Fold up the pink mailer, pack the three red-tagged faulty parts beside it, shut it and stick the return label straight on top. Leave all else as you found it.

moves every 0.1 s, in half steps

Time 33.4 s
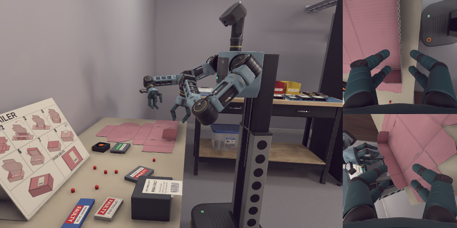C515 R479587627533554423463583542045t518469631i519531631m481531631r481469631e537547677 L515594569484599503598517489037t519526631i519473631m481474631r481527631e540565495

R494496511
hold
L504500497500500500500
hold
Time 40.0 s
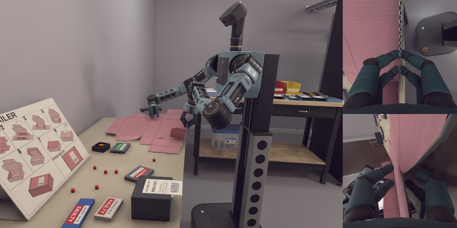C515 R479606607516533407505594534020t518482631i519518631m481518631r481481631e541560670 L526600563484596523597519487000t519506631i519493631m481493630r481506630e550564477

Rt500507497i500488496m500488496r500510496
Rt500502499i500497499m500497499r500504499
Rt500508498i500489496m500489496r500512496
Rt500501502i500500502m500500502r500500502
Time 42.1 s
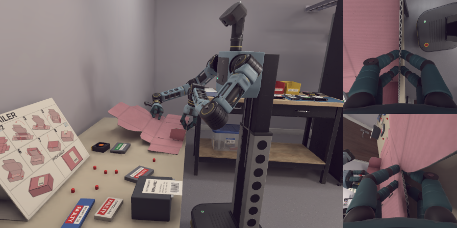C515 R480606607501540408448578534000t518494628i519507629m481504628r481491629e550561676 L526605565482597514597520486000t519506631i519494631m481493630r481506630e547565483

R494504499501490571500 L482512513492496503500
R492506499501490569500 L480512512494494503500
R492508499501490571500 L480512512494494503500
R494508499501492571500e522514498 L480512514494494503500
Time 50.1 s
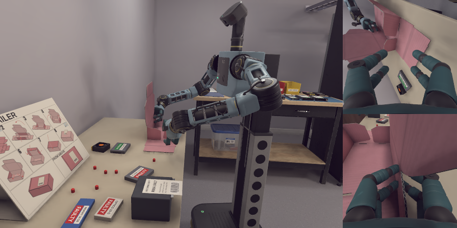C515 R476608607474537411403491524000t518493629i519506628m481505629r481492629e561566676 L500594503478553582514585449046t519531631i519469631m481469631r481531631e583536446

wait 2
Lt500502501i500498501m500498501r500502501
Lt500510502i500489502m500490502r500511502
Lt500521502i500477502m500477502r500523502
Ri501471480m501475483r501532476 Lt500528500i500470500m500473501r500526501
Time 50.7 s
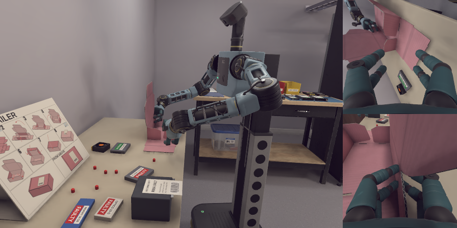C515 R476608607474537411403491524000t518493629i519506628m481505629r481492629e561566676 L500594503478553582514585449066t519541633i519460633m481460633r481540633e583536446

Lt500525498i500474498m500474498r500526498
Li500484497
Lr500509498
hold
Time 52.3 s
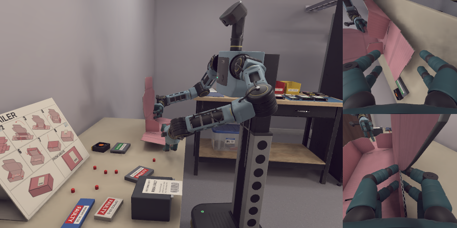C515 R475601610476521405403501524000t518492630i519506628m481505629r481493628e561567675 L499602507478553582515585449068t519543629i519459627m481456630r481544630e580542448

L498522521t500484482i500515483m500516483r500484483
L492518536t500489489i500509493m500513489r500487489
L487514553t500496499i500508497m500509496r500490496
L484508570t500498497i500502496m500503495r500497495
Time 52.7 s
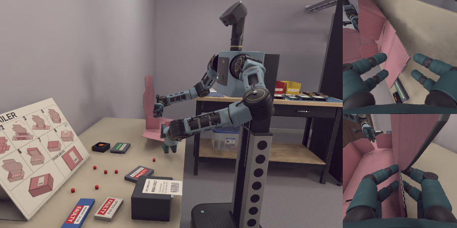C515 R475600611477518405403502524000t518492630i519506628m481505628r481493628e561567674 L498605511478553582515585449043t519530616i519471616m481470618r481530618e579545450

R502500500500500502500 L482500577500500502500t500497497i500504497m500502498r500498498
R504506497505500503500 L488478567502502502500t500492495i500510495m500510496r500491496
R503512495509500504500 L495456550505506503500t500499500i500501499m500501499r500499499
R504516491513500504500 L503440540505510503500t500497498i500505496m500506496r500494496
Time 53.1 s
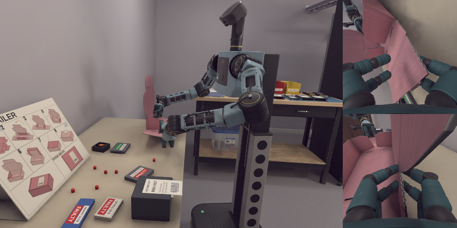C515 R475601610477521405403500524000t518492629i519506628m481505629r481493628e561567674 L496602523478552583513586450032t519525613i519477612m481476614r481525614e576549452

R504518491515502505500 L507432539505512503500t500504500i500494500m500495498r500504498
R504518489517502505500 L508428553504514501500
R504520489517502505500 L508428568504516501500i500496500m500497498r500503498e472496503
R504520489519500505500 L509436584506518501500t500498499i500508496m500501499r500499499
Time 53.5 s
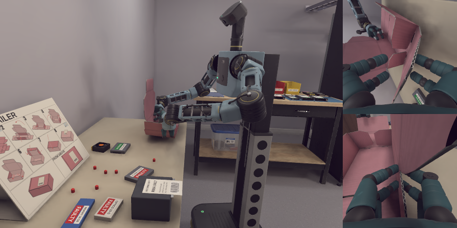C515 R476604609476527407403497525000t518492629i519506628m481505629r481493628e561567675 L496593529483550585509587451039t519528613i519473612m481473612r481527612e574548452

R502520491519500505500 L511448594506518501500t500494498i500513494m500506498r500494498
R502518491519500505500 L513462601506514501500t500491495i500516491m500511495r500489495
R502518491517500505500 L513472601t500495498i500507496m500506498r500495498
R503512493513500506500 L510482577t500501499i500491503m500497499r500503499
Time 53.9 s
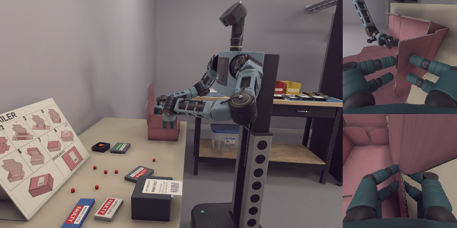C515 R476608607475535410403493524000t518493629i519506628m481505629r481493628e561566676 L498586546490548587505588453020t519522609i519486605m481481609r481519609e568551455

L506490546502502500500t500503500i500487505
Lt500503500i500488504
Li500495501
Li500499500
Lt500501500
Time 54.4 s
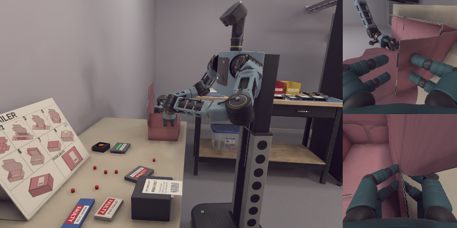C515 R476608607475536410403491524000t518493629i519506628m481505629r481493628e561566676 L499585550491547588505588453034t519525609i519475610m481475609r481525609e565552457

hold
Rt500510496i501472480m501474482r501530478
hold
L500500502
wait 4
L505504528500498500500t500499499i500502499m500502499r500498499
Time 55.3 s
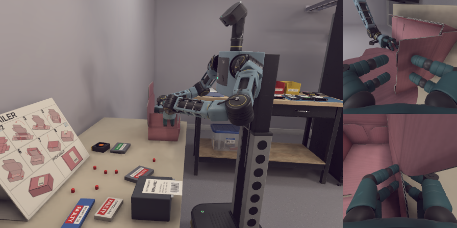C515 R476608607475536410403491524000t518493629i519506628m481505629r481493628e561566676 L499585550491547588505588453034t519525609i519475610m481475609r481525609e565553457

L509512549498496500500t500497499i500505498m500505498r500495498
L510526545490496500500t500496498i500506497m500506497r500494497
L508540519477498498500t500503503i500497503m500496503r500504503
L501552484467502498500t500505504
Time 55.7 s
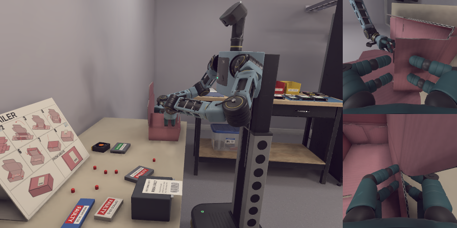C515 R476608607475536410403491524000t518493629i519506628m481505629r481493628e561566676 L499588556490551586506586450027t519522608i519479608m481479608r481521608e563554459

L497562464461506497500t500507505i500495503m500494503e476484500
L493564465461514497500t500520514i500484513m500485513r500516513
L491568475463520499500t500515511i500497503m500495504r500506504
L491564494463524499500t500517511i500489510m500489510r500511510
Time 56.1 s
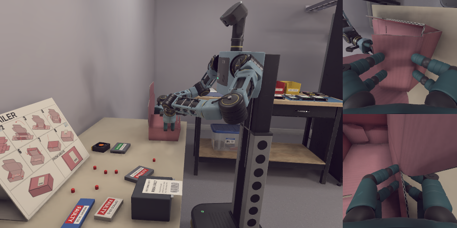C515 R476608607475536410403491524000t518493629i519506628m481506629r481493628e561566676 L500595552494565576505576435043t519526615i519467618m481468617r481532617e558552460

L489570508459522499500t500517505i500496502m500498500r500502500
L490558514453514500500t500500498m500498500
L494552511450508503500t500491493i500506495m500506494r500494494
L493548507446502504500t500490494i500501500m500501500r500493494
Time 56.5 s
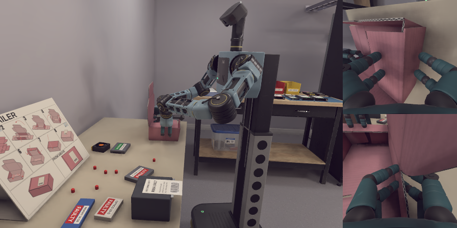C515 R476608607475536410403491524000t518493629i519506628m481505629r481493628e561566676 L498607552503582558497558418060t519538619i519461620m481465618r481535618e550554467

L494546503446500504500t500488491m500499501r500490492
L494542499445500502500t500499501i500504500m500503500r500499501
L495536497445500502500t500501503i500509498m500508498r500498502
L497532492445500502500t500501503i500510496m500511496r500498501
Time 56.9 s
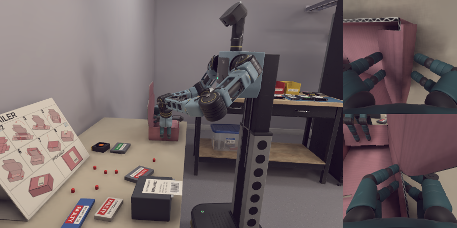C515 R476608607475536410403491524000t518493629i519506628m481505629r481493628e561566676 L497613552502593536496536407051t519530615i519463620m481466617r481529614e542554474

L499528492446500504500t500497498i500508496m500509495r500495498
L498524490452500503500
L500518488458498504500t500497498i500503498m500504498r500497498
L499514486468498502500t500497498i500504498m500504498r500497498
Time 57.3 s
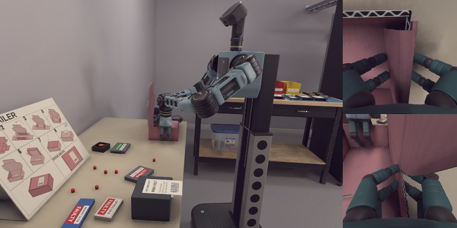C515 R476608607475536410403491524000t518493629i519506628m481505629r481493628e561566676 L497618550501600506496506400040t519528615i519472616m481475612r481525613e536553482

Ri501472479m501474481r501530478 L499508486478500502500t500496498i500505497m500505498r500496497
L500506490488500500500t500496497i500506497m500505497r500496497
Lt500495496i500508494m500506496r500495496
Lt500495495i500509493m500507495r500495495
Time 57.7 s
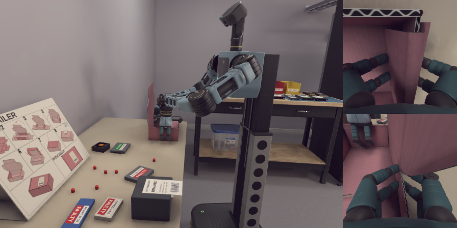C515 R476608607475536410403491524000t518493629i519506628m481505629r481492628e561566676 L496619549500600496496496400032t519523611i519476613m481477610r481520610e534553485

Lt500496496i500509493m500507495r500495496
L503500493t500494495i500510491m500511494r500492495
Li500510493
L503498495m500511495
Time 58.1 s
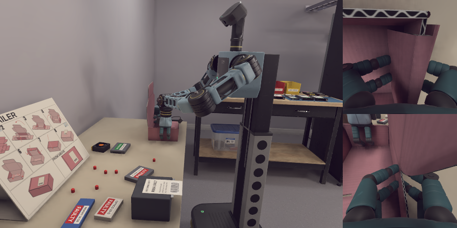C515 R476608607475536410403491524000t518493629i519506628m481505629r481492628e561566676 L496620549500600495496495400022t519518607i519480608m481481608r481517607e534553486

Lt500497498m500510494r500492495
Lt500497498
Lt500496497m500508494r500492495
Li500506497m500508495
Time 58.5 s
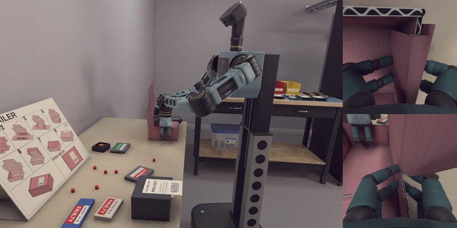C515 R476608607475536410403491524000t518493629i519506628m481505629r481492628e561566676 L496620548500600495496495400017t519517607i519484607m481484607r481515606e534553485

Lm500508495r500492495
Lt500497497i500506497m500508495
Lm500508494r500492494
Lt500496496m500508494r500491493
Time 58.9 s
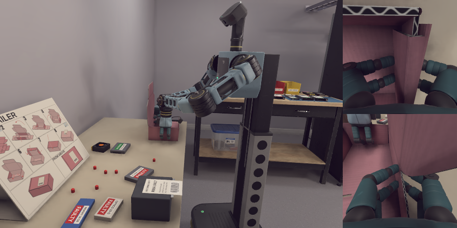C515 R476608607475536410403491524000t518493629i519506628m481505629r481492628e561566676 L496620548500600496496496400013t519515606i519486606m481486606r481514606e535553485

hold
L502496502t500496496i500505497
Lm500508494r500491493
Lt500496495
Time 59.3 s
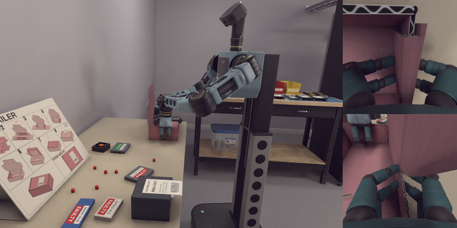C515 R476608607475536410403491524000t518493629i519506628m481505629r481492628e561566676 L497620548500600496496496400010t519514606i519487606m481488605r481513605e535553485

L500496502r500491494
Lm500506495
Ri501472480m501473480r501530478 Lt500491494i500508497m500511494r500487493
hold
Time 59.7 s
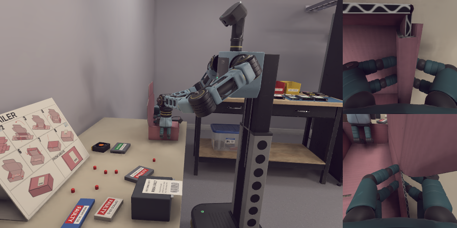C515 R476608607475536410403491524000t518493629i519506628m481505629r481492628e561566676 L497620548500600496496496400006t519512606i519490605m481491604r481511604e535553485

Li500507498m500510495r500487493
hold
Lt500494496i500506498
L501496504512500500500t500496498i500502500m500506496r500491494
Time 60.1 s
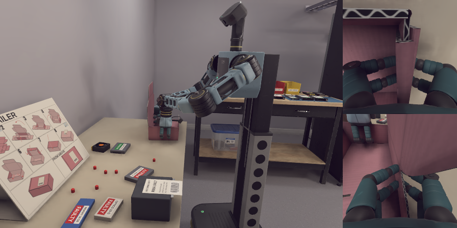C515 R476608607475536410403491524000t518493629i519506628m481505629r481492628e561566676 L496619548500600496496496400004t519511606i519490606m481491606r481511606e535553485

L501494504536500497500t500498498i500500501m500504497r500493495
L499492506558502497500t500499498m500502498r500496497
L499490506573502497500t500500499i500501499m500501499r500500499e560506426
L497490505577500498500t500502500i500499499m500499499r500502500
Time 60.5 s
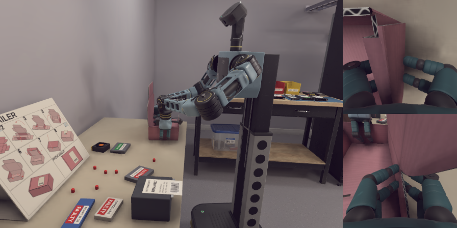C515 R476608608475536410403491524000t518493629i519506628m481505629r481492628e561566676 L497619550502598520496520402006t519511606i519489608m481490607r481512607e540554477

L497492505571500499500
L496498501557498500500t500499500i500500499m500500499r500499500
L496508501t500498499i500501499r500498499
L498514500r500497499
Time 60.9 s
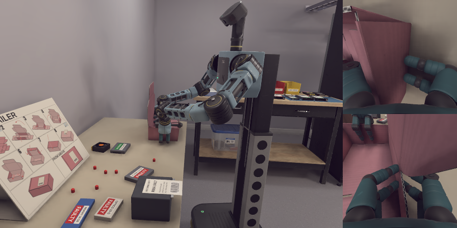C515 R476608608474536410403490524000t518493629i519506628m481505629r481493628e561566676 L496618551502586552497552414010t519514606i519488608m481488608r481514607e548556470

L498518502506500499500i500502498m500502498r500497499
L498522502t500502503i500500501m500500501r500501502
L500526502t500501501i500502499m500502499r500499501
L500528502t500500501i500504499m500503499r500498501
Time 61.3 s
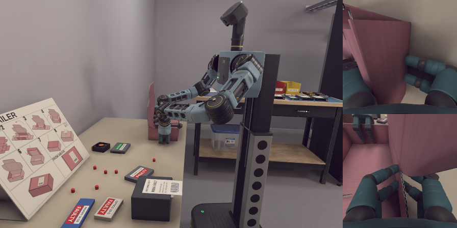C515 R476608608474536410403490524000t518493629i519506628m481505629r481493628e561566676 L496619551501585552496552415012t519515607i519487608m481487608r481514607e549556470

hold
hold
Li500503499
L502514500i500501499m500502499r500499500
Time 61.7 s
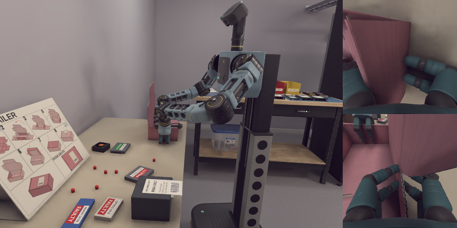C515 R476608608474536410403490524000t518493629i519506628m481505629r481493628e561566676 L496619551501586552496552414011t519514607i519487608m481487608r481514606e549557470

L502498500i500499500m500499500r500501500
L502468498t500502500i500498500m500498500r500502500
L501426494t500504500i500496500m500496500r500504500
L506396489497488496500t500502500i500499500m500499500r500501500
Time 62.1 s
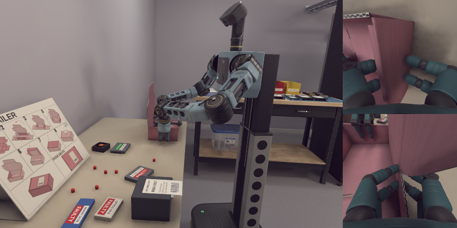C515 R476608607475536410403491524000t518493629i519506628m481505629r481493628e561566676 L495615551502585553497553415015t519516607i519485608m481485608r481516606e549556469

L518388487488468492500t500505500i500493500m500493500r500505500
L529400491481446487500t500514509i500484508m500483508r500516510
L534418498477432484500t500516511i500481510m500479511r500518512
Ri501472480m501472479r501530478 L536438508476424482500t500512508i500484509m500484509e484478499
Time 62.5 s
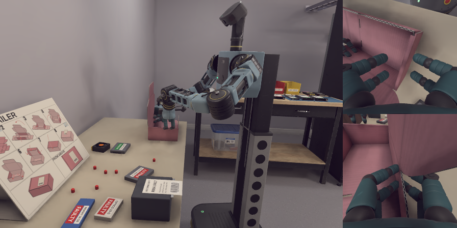C515 R476608607475536410403491524000t518493629i519506628m481505629r481493628e561566676 L498599549496589545518545413040t519529615i519473614m481472614r481528614e549550465

L537456522477422484500t500507504r500508505
L537470536477420484500i500496502m500497501r500504502
L537480548479418486500t500502501
L537484556479418488500
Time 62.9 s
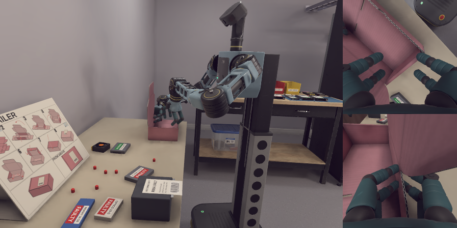C515 R476608607475536410403491524000t518493629i519506628m481505629r481493628e561566676 L504593554487595528561530427056t519536619i519464619m481464618r481536619e544549469

L536484561479418488500t500501500r500501500
L536482563479418488500
L536480561479418488500e445514608
L531484549482430489500e452500592
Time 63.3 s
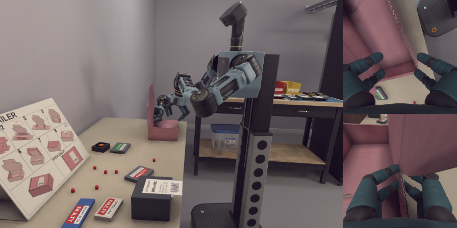C515 R476608607475536410403491524000t518493629i519506628m481505629r481493628e561566676 L510591563486598510589517458056t519536619i519464619m481464618r481536619e536553483

L522488531487454494500
L511494514
hold
hold
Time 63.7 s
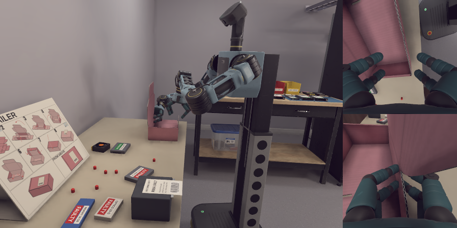C515 R476608607475536410403491524000t518493629i519506628m481505629r481493628e561566676 L512590566486599504594514470056t519536619i519464619m481464618r481536619e532552491

hold
hold
hold
hold
L503502495
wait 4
Lt500501502i500498502m500499502r500502502
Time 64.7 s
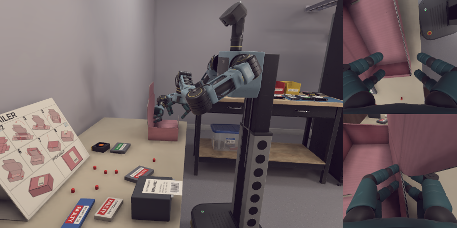C515 R476608607475536410403491524000t518493629i519506628m481505629r481493628e561566676 L512590566486599504594514470057t519536619i519464619m481464619r481536619e532552490

Lt500508507i500491507m500491507r500509507
Lt500519511i500481511m500481511r500519511
Ri501472480m501472478r501530478 Lt500522510i500477510m500476510r500523510
Lt500518505i500480506m500480506r500520506
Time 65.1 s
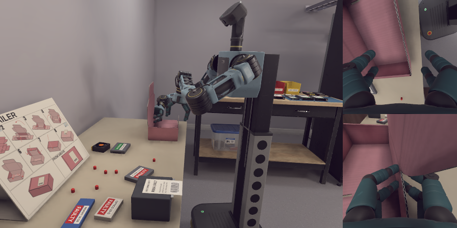C515 R476608607475536410403491524000t518493629i519506628m481505629r481493628e561566676 L512590566486599504594514470098t519558631i519443630m481443630r481557630e532552490

Lt500509502i500487502
Lt500506500m500494501r500507501
Lr500503500
hold
L502502502502496498500t500495500i500505500m500505500r500495500
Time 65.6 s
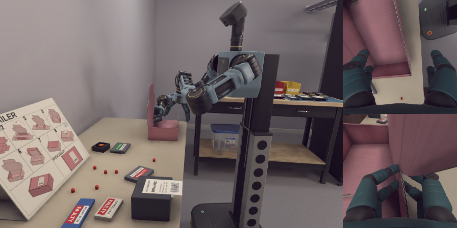C515 R476608607475536410403491524000t518493629i519506628m481505629r481493628e561566676 L512590566486599504594514470112t519566631i519434631m481434631r481566631e532552490

L505504505501492496500m500505500
L508506509499486494500t500493501i500505501m500505501r500495501
L508508513499484492500t500493502i500512503m500511503r500488503e493500518
L511510514499482492500t500496500i500504500m500504500r500496500e489494518
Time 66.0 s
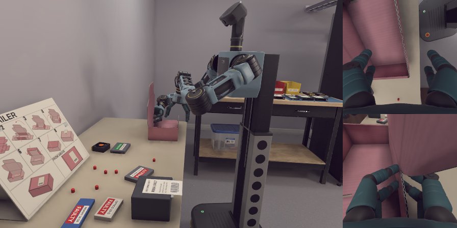C515 R476608607475536410403491524000t518493629i519506628m481505629r481493628e561566676 L512591567489599503596511476101t519558632i519441632m481441632r481559632e532553492

L509510515499480492500t500491499i500509499m500509499r500491499e489490516
L509510515499480494500t500492499i500507498m500506498r500493498e491494516
L508508513499480494500t500490499i500509499m500508499r500492499e493498518
L510510512499480492500t500489499i500511499m500510499r500490499e495502517
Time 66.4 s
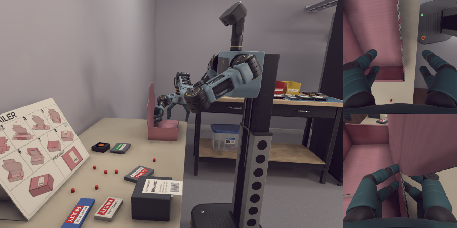C515 R476608607475536410403491524000t518493629i519506628m481505629r481493628e561566676 L514593570493600501599507486081t519548631i519451631m481450631r481549631e530552495

L510510512499482492500t500489500i500512500m500511500r500489500e495500517
L508514511501484494500t500488500i500512500m500511500r500488500e496500513
L503522508501490496500t500495500i500510500m500512500r500488500
L500532502t500490500i500512500m500512500r500488500
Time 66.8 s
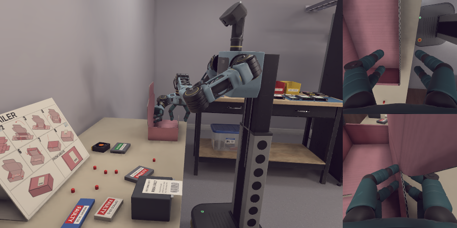C515 R476608607475536410403491524000t518493629i519506628m481505629r481493628e561566676 L515595572496600500600504495055t519535631i519464631m481463631r481537631e529552497

L500538500500498498500t500495500i500505500m500511500r500494500
Ri501472480m501472477r501530478 L500538498500500498500t500488500i500511500m500512500r500489500
Ri501472480m501471477r501530478 L500536498500500498500t500494499i500509498m500509498r500490498
Ri501472480m501472477r501530478 L500534498t500496500i500504500m500505500r500496500
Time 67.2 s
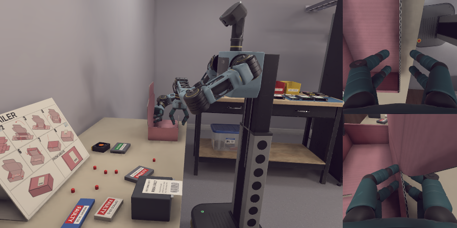C515 R476608607475536410403491524000t518493629i519506628m481505629r481493628e561566676 L514601572498600500600502496034t519525631i519475631m481476631r481525631e530554497

Ri501472481m501472478r501530478 L502532498t500495500i500505500m500505500r500495500
L502530498t500489501i500510501m500511501r500489501
Ri501472481m501472478r501530478 L502528498t500488500i500511500m500511500
Rt500505498i501485491m501484490r501517490 L500524498t500495500i500505500m500505500r500495500
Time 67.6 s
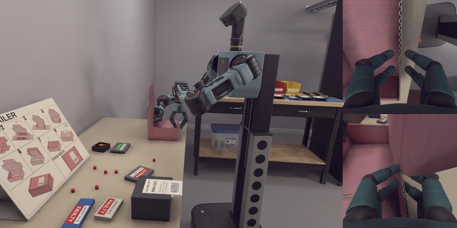C515 R476608607475536410403491524000t518493629i519506628m481505629r481493628e561566676 L514606572498600500600502496016t519515631i519483631m481485631r481516631e532556497

Rt500499500i500500499m500500499r500499500 Lt500494500i500505500m500506500r500494500
Rt500498500i500502500m500502500r500498500 Lt500495500i500505500m500505500r500494500
Rt500496500i500504500m500504500r500496500 Lt500495500m500506500
Rt500489501i500511501m500512501r500489501 Lt500494500i500505500m500506500r500494500
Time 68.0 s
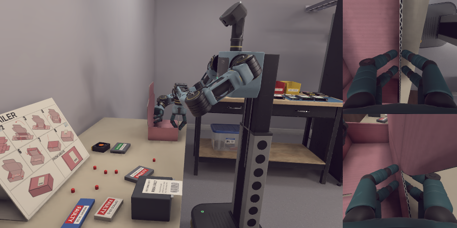C515 R476608607475537411403491524002t518491629i519509628m481508629r481491629e561566676 L514608572498600500600502496006t519510631i519488631m481490631r481511631e532556497

Rt500479502i500521502m500523501r500478502 Lt500497500i500505500m500505500r500494500
Rt500483501i500518502m500519501r500483502 Lt500500499i500505500m500501499
Rt500490501m500512501 Lt500496498i500503499m500506498r500495498
Ri500505501 Lt500487494i500516492m500519490r500483491
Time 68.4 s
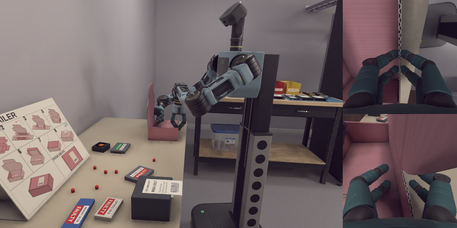C515 R476608607475538411403490524038t518472631i519526630m481527630r481473630e561566676 L514608572498600500600502496001t519508631i519491632m481491632r481508632e532556497

Lt500480490i500527483m500530482r500472482
Lt500477486i500532477m500535475r500467476
Ri500501500 Lt500478487i500531478m500534476
Rr500499500
hold
R508488519t500499500i500501500m500501500r500498500 L504502499
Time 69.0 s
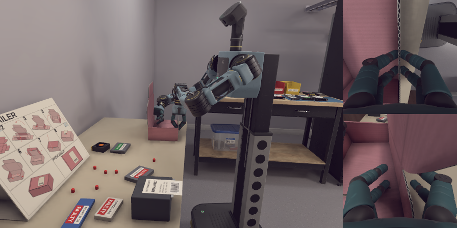C515 R476608607474538411403490524043t518470631i519530631m481529631r481471631e561566676 L514608572498600500600502496000t519505630i519493631m481493631r481506631e532556497

R518470556e519466537 L504508499500500502500
R527450591502498502500e530448553 L504512499
R531438612505496505500m500501500e534438561
R517438601510486519500t500502500i500497500m500497500r500503500e519448545
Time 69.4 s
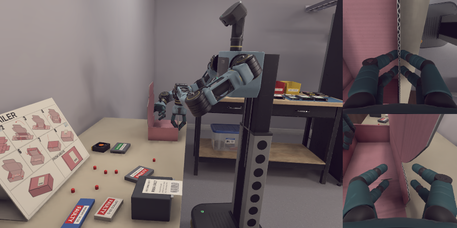C515 R479603618474538411403489523045t518470631i519530631m481530631r481469631e565560683 L514608572497600500600503496000t519505630i519493631m481493631r481506631e532556497

R495444572519472537500t500508499i500489498m500489498r500511499
R473456544526460554500t500505500i500495500m500495500r500504500
R464470523532454563500t500504500i500497500m500497500r500504500
R459484510533450567500t500505499i500493499m500492499r500507499
